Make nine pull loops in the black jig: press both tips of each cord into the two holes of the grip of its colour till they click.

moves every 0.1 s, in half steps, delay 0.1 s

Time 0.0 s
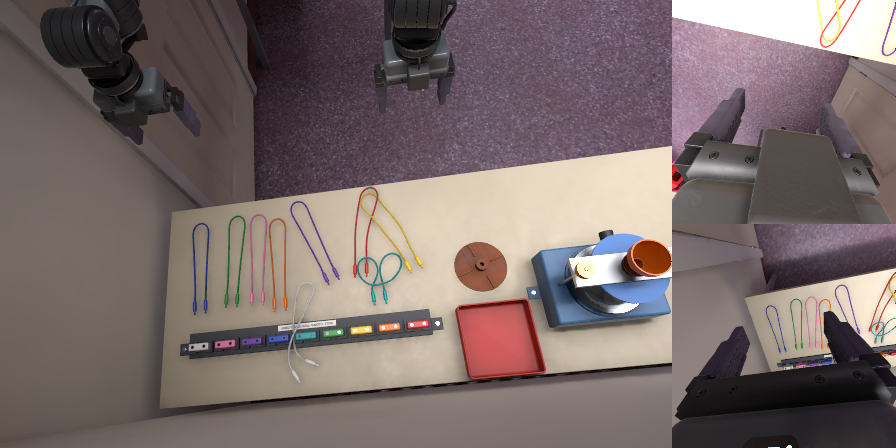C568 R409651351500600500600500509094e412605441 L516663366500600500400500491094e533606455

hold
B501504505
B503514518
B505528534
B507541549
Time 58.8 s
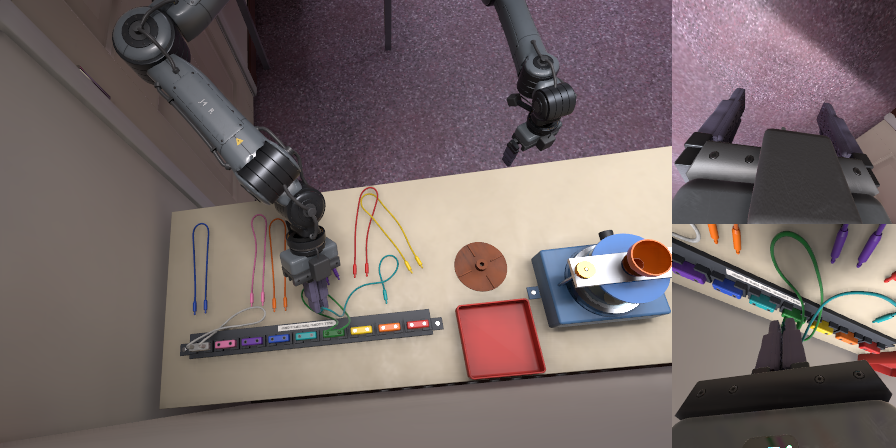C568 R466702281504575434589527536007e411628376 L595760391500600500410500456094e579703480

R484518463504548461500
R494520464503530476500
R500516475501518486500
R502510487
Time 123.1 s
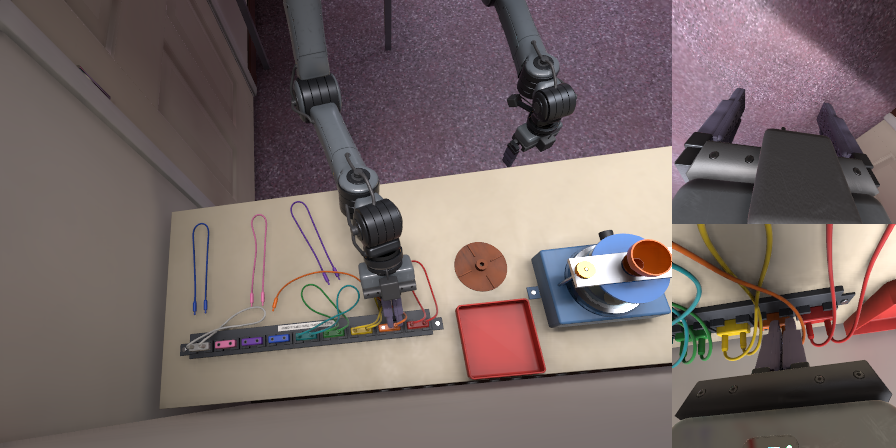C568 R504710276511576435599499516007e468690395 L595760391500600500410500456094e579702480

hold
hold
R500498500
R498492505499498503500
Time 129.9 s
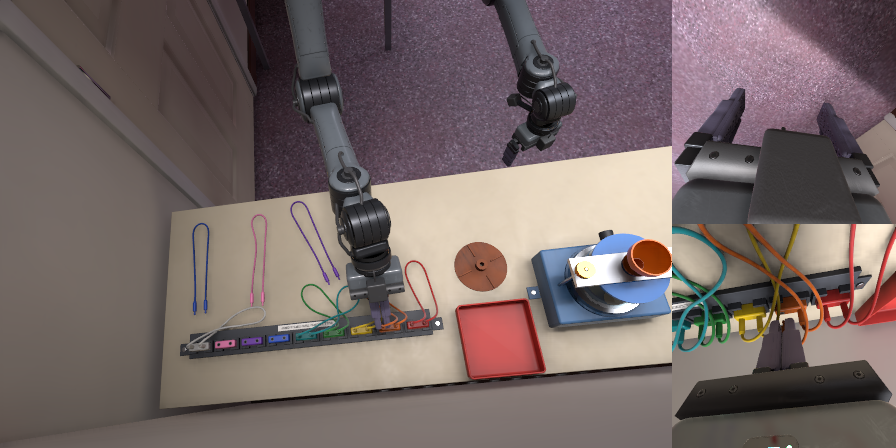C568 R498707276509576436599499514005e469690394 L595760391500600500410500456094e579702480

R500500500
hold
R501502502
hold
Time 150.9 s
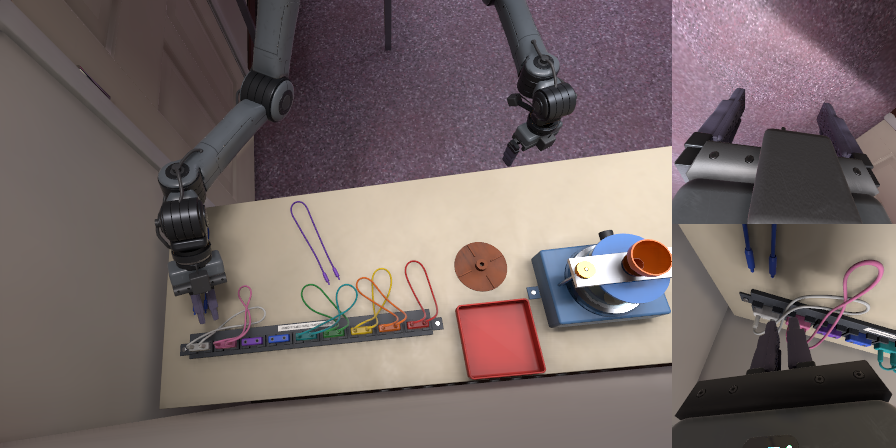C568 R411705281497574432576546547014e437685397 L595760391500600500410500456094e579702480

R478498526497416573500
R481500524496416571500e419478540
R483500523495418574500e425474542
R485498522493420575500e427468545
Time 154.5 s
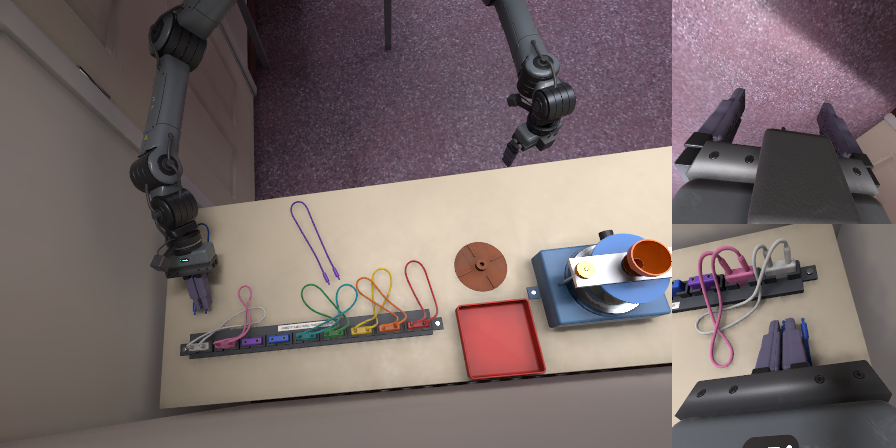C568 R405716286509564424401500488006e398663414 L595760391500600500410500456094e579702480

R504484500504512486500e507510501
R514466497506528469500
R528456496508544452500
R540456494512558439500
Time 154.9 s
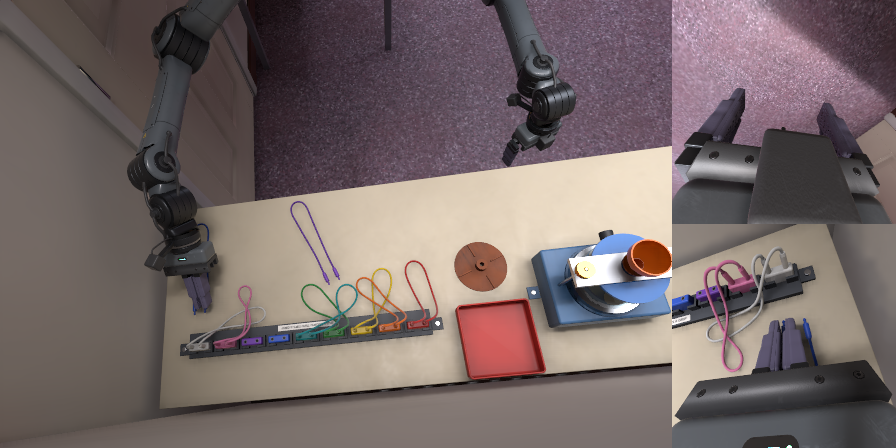C568 R407711286508565425402517504006e401667414 L595760391500600500410500456094e579702480

R550464491513568429500
R554474491511572425500e568556469
R557486491511574425500e578558468
R559494490511574425500e585554467
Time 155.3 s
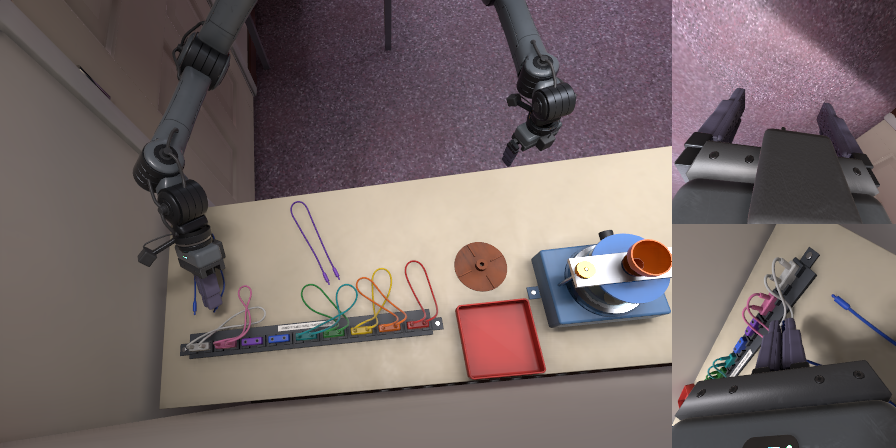C568 R419704285506569428446563556006e415678408 L595760391500600500410500456094e579702480

R557494491510576426500e591548466
R557494491510576428500e599542468
R556494490510576428500e604534470
R556496490509578429500e605530474
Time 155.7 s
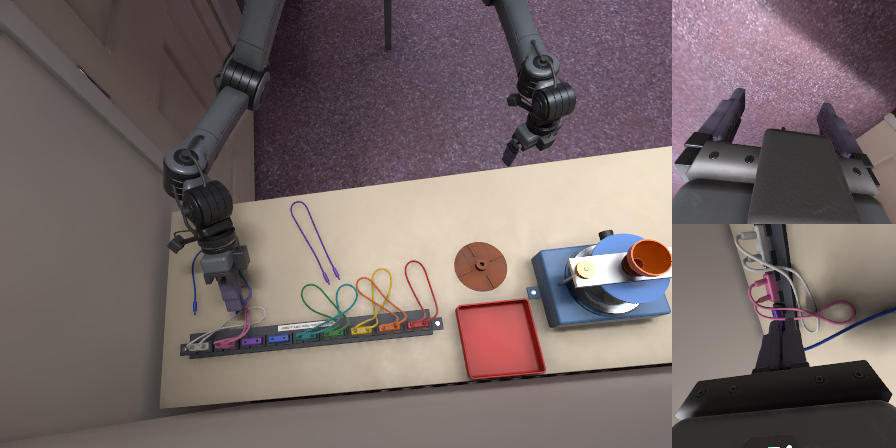C568 R432703283504572430523567571006e436688401 L595760391500600500410500456094e579702480

R554496491509580429500
R553498489508580432500
R551500485507578434500
R546506479506574440500
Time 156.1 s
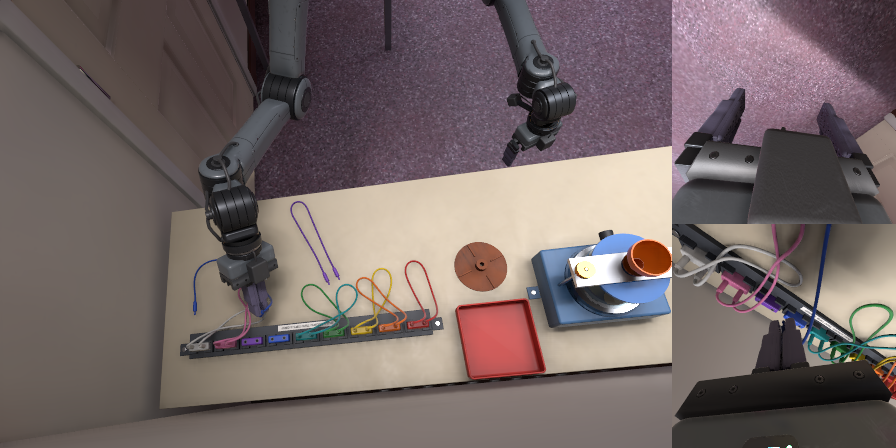C568 R442702280502574433581538545006e456691398 L595760391500600500410500456094e579702480

R536514471505566447500
R523518467504548461500
R511520466502530474500
R504514475499516487500
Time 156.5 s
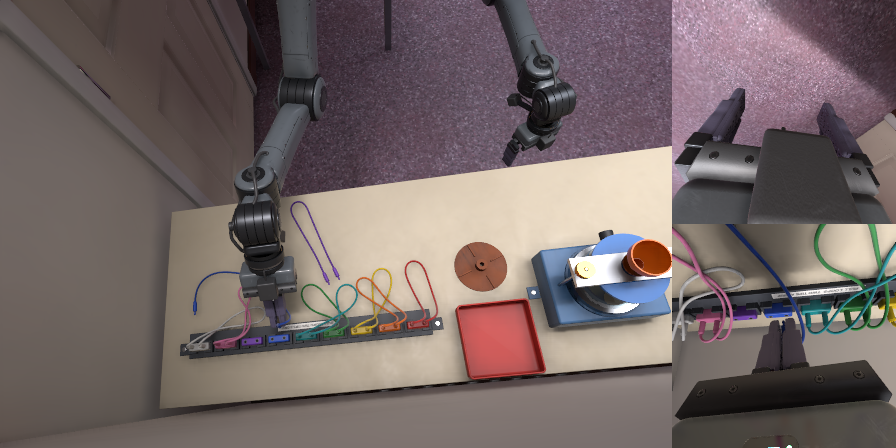C568 R450706273501577436600502503006e460690394 L595760391500600500410500456094e579702480

R501510486500506496500
hold
hold
hold
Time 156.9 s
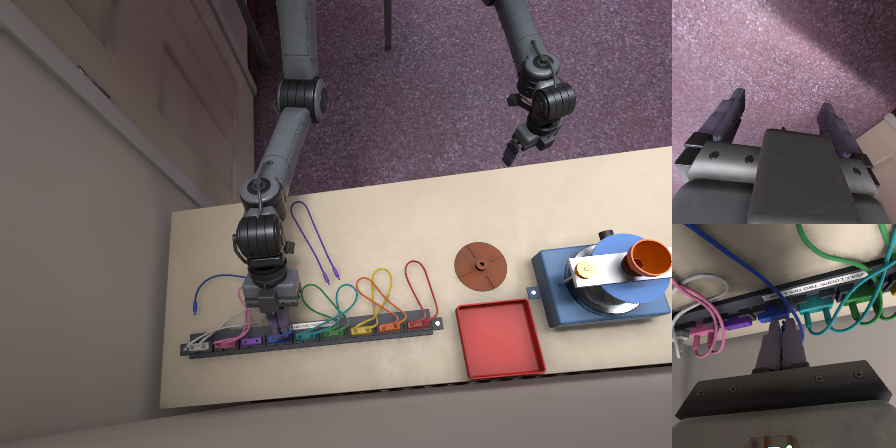C568 R450707271501577436600500501006e460689393 L595760391500600500410500456094e579702480

R500500500
R500502500
R500504500
R500506500
R500510500
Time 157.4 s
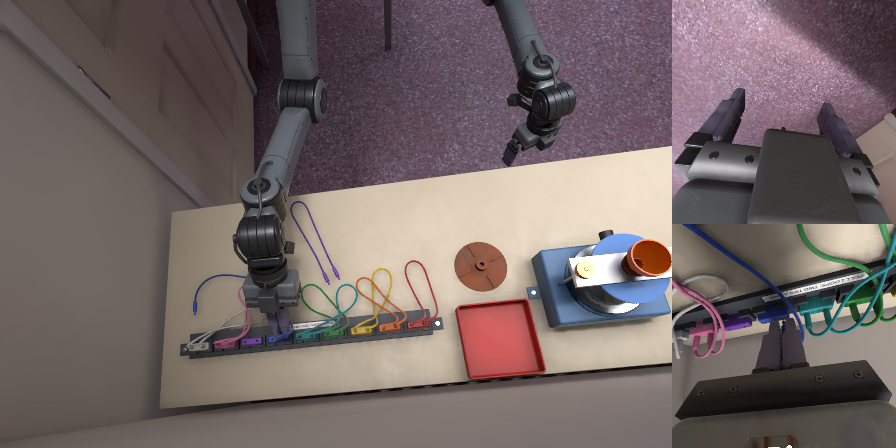C568 R450708271501577436600500501006e460689393 L595760391500600500410500456094e579702480

R500514500
R499518503
R500522504
R501526506
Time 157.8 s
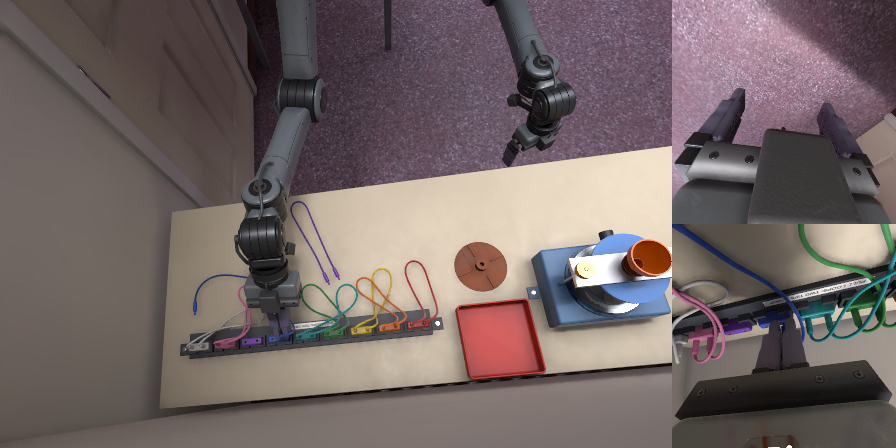C568 R450710271501576435600500501006e460690394 L595760391500600500410500456094e579702480

R501526506
hold
hold
R500514504
R499506503504500500510
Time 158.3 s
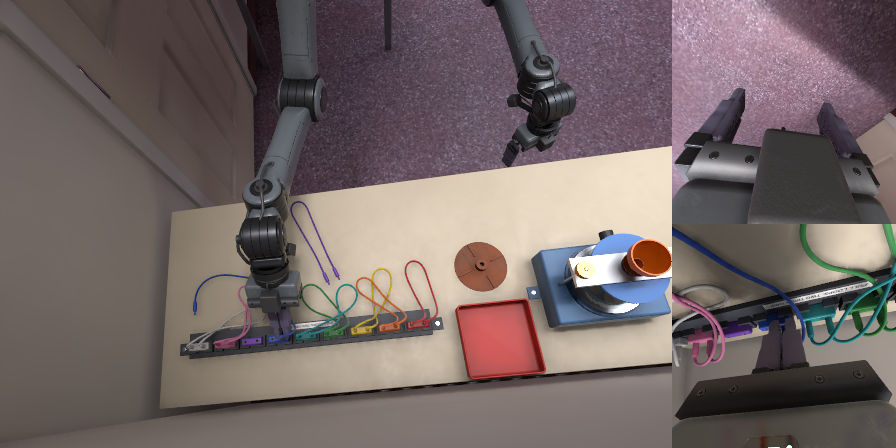C568 R450710271501575434600500501006e460690395 L595760390500600500410500456094e579702480

R499506503504500500508
hold
hold
hold
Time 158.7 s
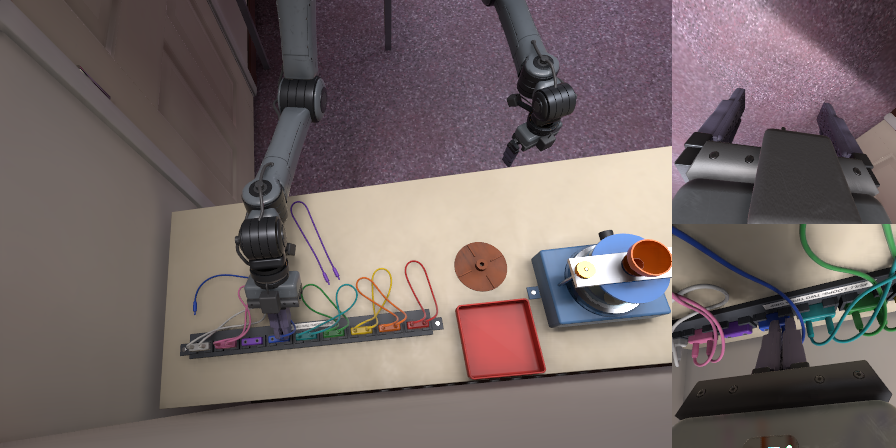C568 R450710271501576435600500501007e460690394 L595760391500600500410500456094e579702480

R501502502
hold
R500492504499498503500
R496488514498494505500
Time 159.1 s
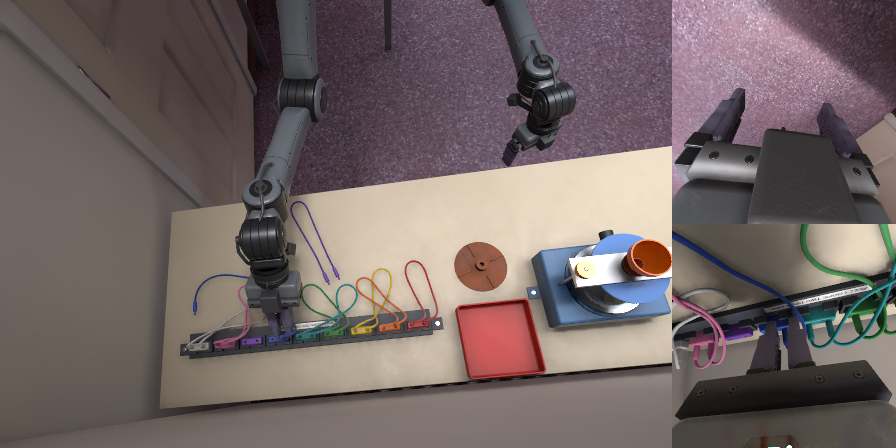C568 R450710272501576435600500501014e460690395 L595760391500600500410500456094e579702480

R483484528500480516500
R469478535498464529500
R450476537496444546500
R432482535494428560500
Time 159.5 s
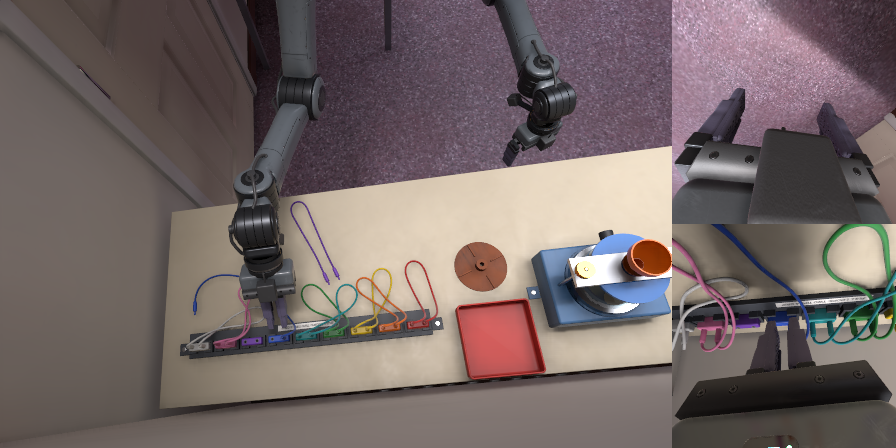C568 R443706279501575434594522527014e456692398 L595760391500600500410500456094e579702480

R425488530492420568500
R428496526493418570500
R431498524494420572500
R434500521492420573500
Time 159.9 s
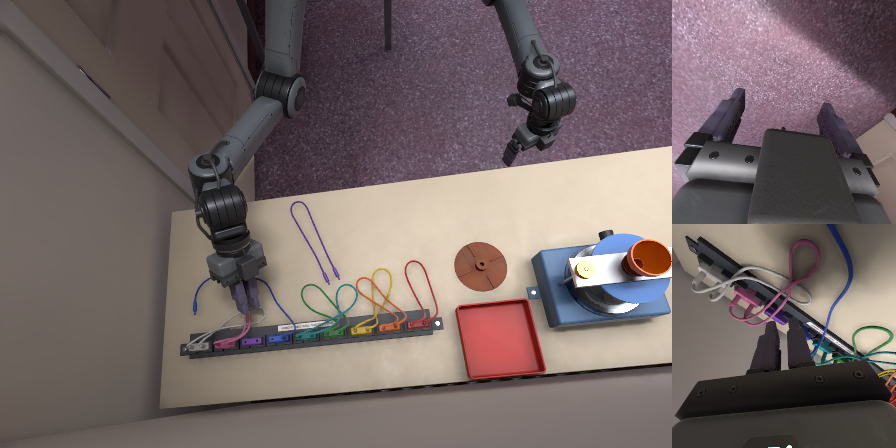C568 R427704285503572431539563568014e438689402 L595760391500600500410500456094e579702480

R438500520490420574500
R441500521490420574500e401460541
R444500522490422574500e413458541
R445500521489422575500e419454544
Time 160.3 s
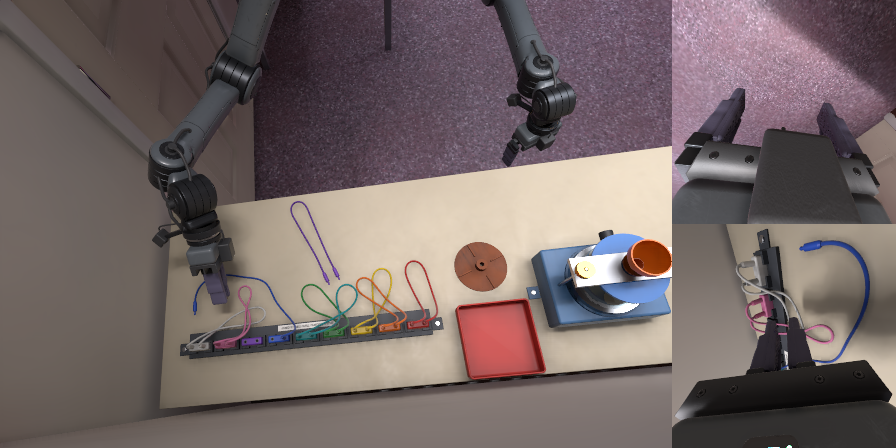C568 R414704290505570428458567562014e416681411 L595760391500600500410500456094e579702480

R448500522488424577500e427452545
R449502524488426577500e434452546
R451508527487428576500e444454547
R455512527488434569500e453458544
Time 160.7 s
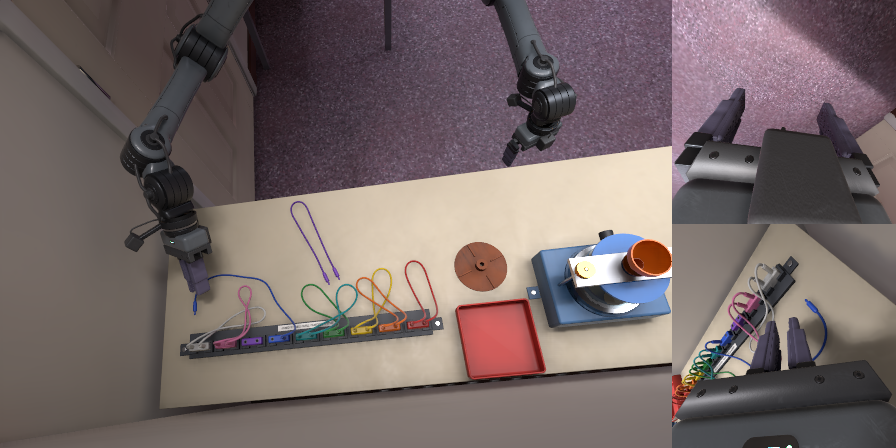C568 R403705295507566426405528516014e401670421 L595760391500600500410500456094e579702480

R466512521490450551500
R478512514494468535500
R489506506496484518500
hold
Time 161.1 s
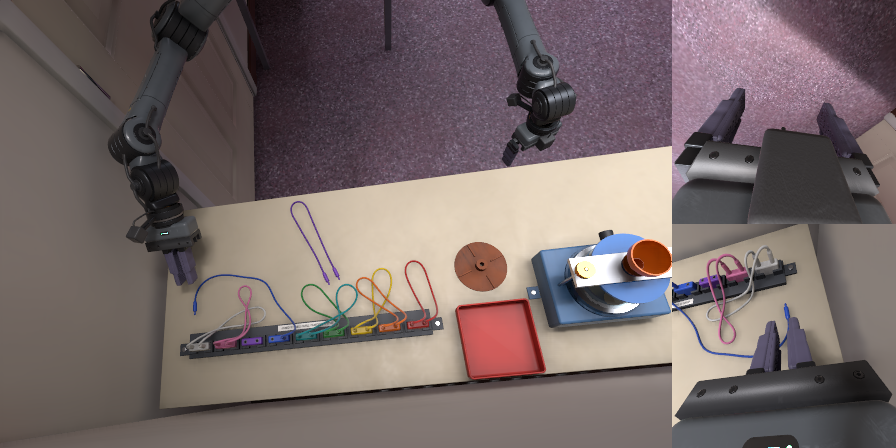C568 R398707298509565424401501489014e396665426 L595760391500600500410500456094e579702480

hold
hold
R500506488
R502514474
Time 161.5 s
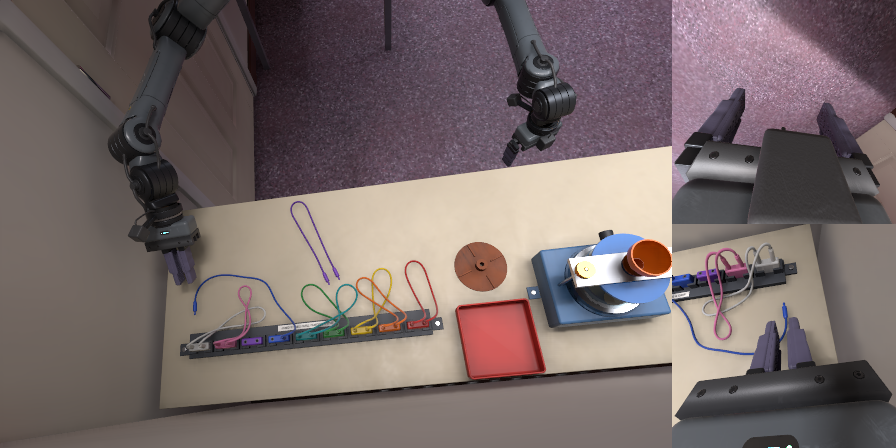C568 R397708297509564424401500488014e396665425 L595760391500600500410500456094e579702480

R505520456
R507526446
R504528457
R502528474500502500500
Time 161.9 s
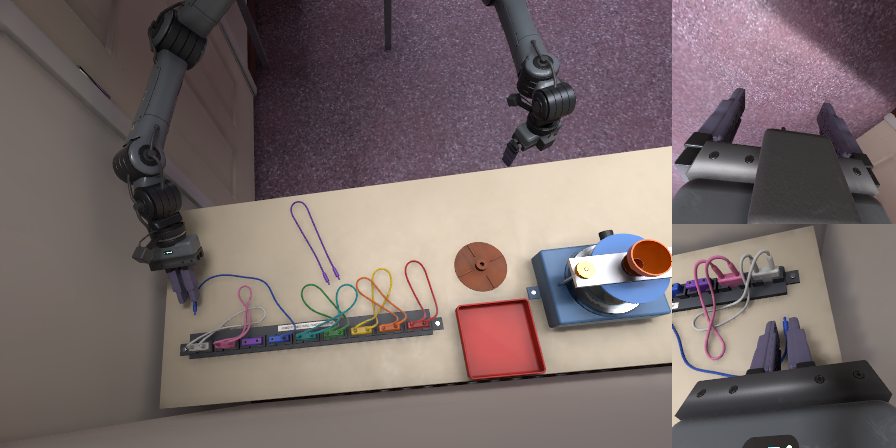C568 R398714287509564424401500488014e398664415 L595760391500600500410500456094e579702480

R501522490
R502516499
R500508500
hold
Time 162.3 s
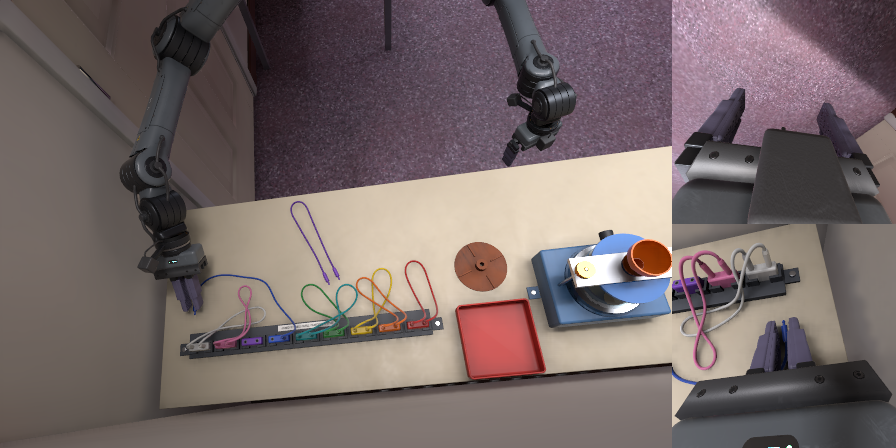C568 R399716286509564424401500489014e400664413 L595760391500600500410500456094e579702480

R500502500500500500486
hold
hold
hold
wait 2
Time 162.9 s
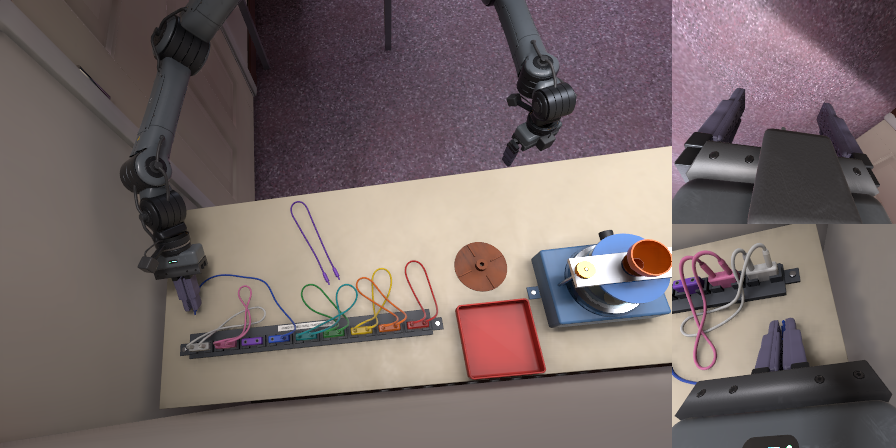C568 R399716286509564424401500489007e400664414 L595760391500600500410500456094e579702480

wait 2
R500494500502504495500
R504484500504512486500e508510498
R516466496506528469500
R529456495508544452500
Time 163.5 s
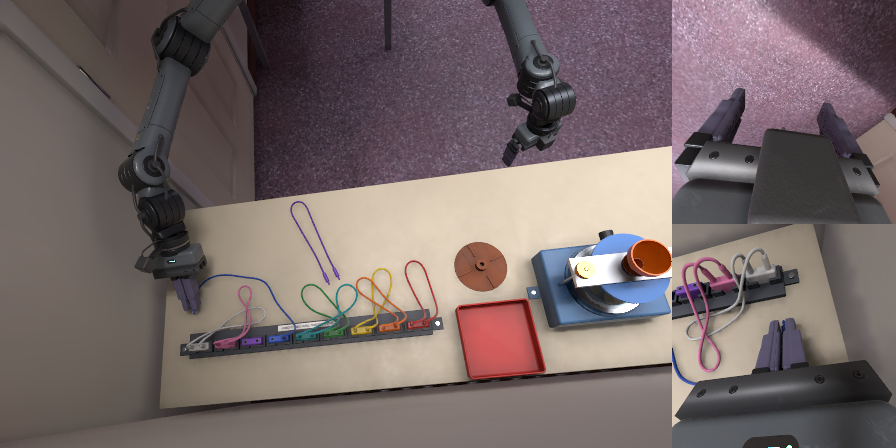C568 R400713286509565425401513500007e401667413 L595760391500600500410500456094e579703480

R540456494512560439500
R548464492513568429500
R554474491511572425500e568552469
R557486491511574425500e581554469
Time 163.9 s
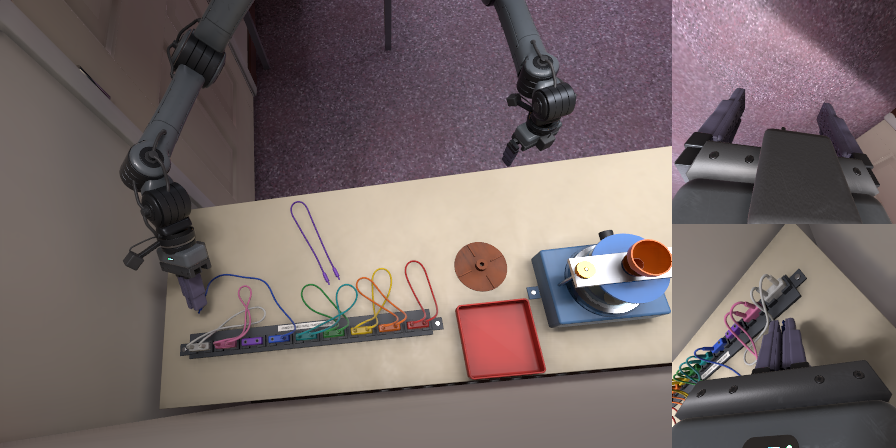C568 R410704284506568427431556546007e412676408 L595760391500600500410500456094e579702480

R560494492511576425500e585550467
R557496491510576426500e589544467
R556494490510576428500e596540467
R556494490509578429500e602532469
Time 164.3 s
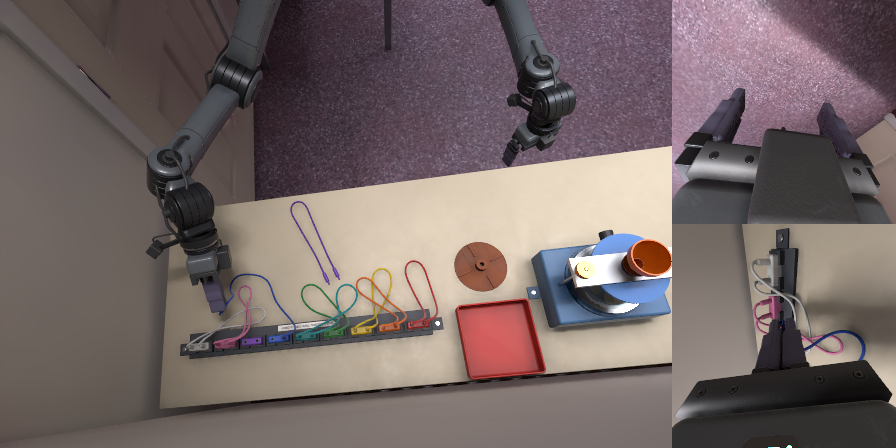C568 R423703283504571430504570571007e432686401 L595760391500600500410500456094e579702480

R556494490509580429500e603526475
R554496491509580429500e598520483
R552498490507580430500
R551502488506578433500
